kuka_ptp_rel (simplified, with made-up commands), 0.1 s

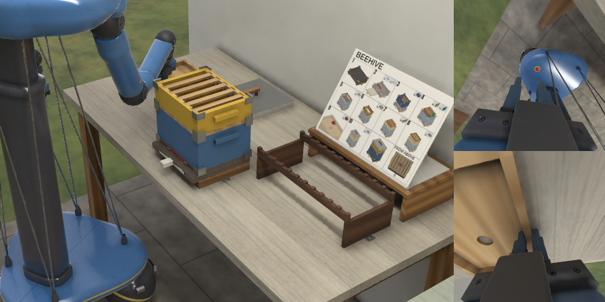R joints -7 19 90 12 -100 130, 572 -105 25, 13 22 -97, -87 49 0, 15. L joints 5 -36 139 0 -102 -5, 215 227 -2, 1 1 -100, 0 -100 -1, 32. Torso joints 577. Base. Camera -1650 -1455 1381, 76 36 -54, 43 -90 1

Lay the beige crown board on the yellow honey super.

R: GRIP(28.6)
